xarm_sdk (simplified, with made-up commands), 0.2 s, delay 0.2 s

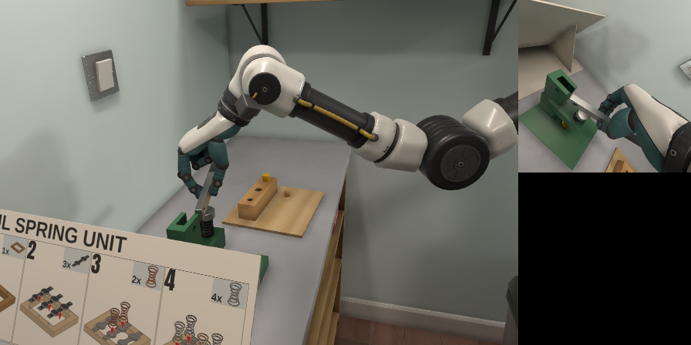R 686 -251 205, 1 0 -100, 100 -9 1, 7, tips 15 35 124, 23 57 125, 7 57 125, -10 43 56, -22 42 51. Base. Camera 617 372 518, -4 -91 -42, -100 6 -4
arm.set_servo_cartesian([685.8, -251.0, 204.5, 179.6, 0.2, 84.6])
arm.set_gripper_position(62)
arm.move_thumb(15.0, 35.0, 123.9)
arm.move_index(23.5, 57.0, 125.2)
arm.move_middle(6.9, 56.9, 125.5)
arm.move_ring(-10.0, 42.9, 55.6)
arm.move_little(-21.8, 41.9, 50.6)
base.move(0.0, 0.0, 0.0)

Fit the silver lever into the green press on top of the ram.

arm.set_servo_cartesian([694.5, -248.8, 205.2, 179.6, 0.2, 84.6])
arm.set_gripper_position(0)
arm.move_thumb(16.9, 51.1, 118.4)
arm.move_index(22.0, 49.0, 122.2)
arm.move_middle(5.5, 49.2, 122.1)
arm.move_ring(-10.2, 43.2, 55.4)
arm.move_little(-21.4, 41.9, 50.6)
base.move(-0.1, 0.1, 0.0)
